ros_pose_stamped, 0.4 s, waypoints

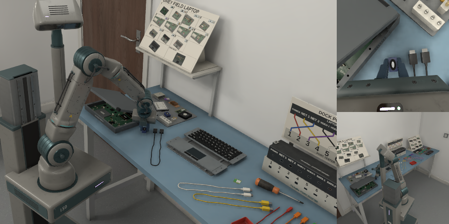R 135 481 17, -19 32 -93, 85 52 0, 21. Base. Camera 1124 -801 1013, -49 73 -48, 80 59 8
pose: {position: {x: 0.1350, y: 0.4806, z: 0.0173}, orientation: {x: -0.481, y: -0.856, z: -0.095, w: 0.166}}
gripper: {position: 0.0211}
base: {forward: 0.0000, left: 0.0000, turn_left: 0.000}

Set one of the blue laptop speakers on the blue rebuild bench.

pose: {position: {x: 0.1352, y: 0.4814, z: 0.0148}, orientation: {x: -0.481, y: -0.856, z: -0.094, w: 0.166}}
gripper: {position: 0.0152}
